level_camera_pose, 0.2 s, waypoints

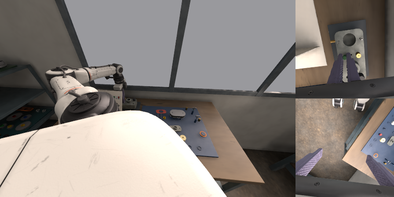R 347 165 46, 0 100 0, -34 0 94, 128. L -195 498 611, 0 100 0, 8 0 100, 11. Base. Head 70 38. Camera 588, 0 61 79, 100 0 0
R587541261500600500466500594128 L451624403500600500508500600011 B500500500 E500500

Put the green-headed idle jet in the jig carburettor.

L451626403500600500508500600008
